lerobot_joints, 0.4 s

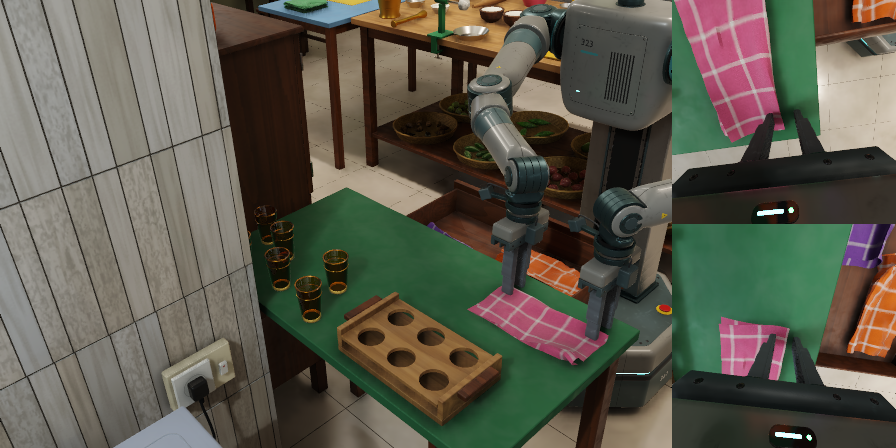R joints 83 -16 -89 40 -99 84 -33, 703 173 767, 5 1 -100, -100 1 -5, 30. L joints 85 45 -92 77 87 -83 -58, 700 372 767, 0 0 -100, -100 0 0, 37. Torso joints 588. Base. Camera 1695 837 1648, -53 -67 -52, -76 65 -7
{"right_j1.pos": 82.8, "right_j2.pos": -15.8, "right_j3.pos": -89.0, "right_j4.pos": 40.1, "right_j5.pos": -99.2, "right_j6.pos": 84.3, "right_j7.pos": -33.4, "right_grip.pos": 24, "left_j1.pos": 84.6, "left_j2.pos": 45.0, "left_j3.pos": -92.2, "left_j4.pos": 76.8, "left_j5.pos": 87.4, "left_j6.pos": -83.0, "left_j7.pos": -58.1, "left_grip.pos": 29, "t1.pos": 588.2, "forward.pos": 0.0, "left.pos": 0.0, "turn_left.pos": 0.0}

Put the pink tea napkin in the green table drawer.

{"right_j1.pos": 82.4, "right_j2.pos": -16.3, "right_j3.pos": -89.2, "right_j4.pos": 38.7, "right_j5.pos": -99.2, "right_j6.pos": 84.0, "right_j7.pos": -34.2, "right_grip.pos": 17, "left_j1.pos": 84.1, "left_j2.pos": 44.3, "left_j3.pos": -92.2, "left_j4.pos": 75.5, "left_j5.pos": 87.2, "left_j6.pos": -82.6, "left_j7.pos": -58.7, "left_grip.pos": 29, "t1.pos": 588.2, "forward.pos": -0.1, "left.pos": 0.0, "turn_left.pos": 0.0}
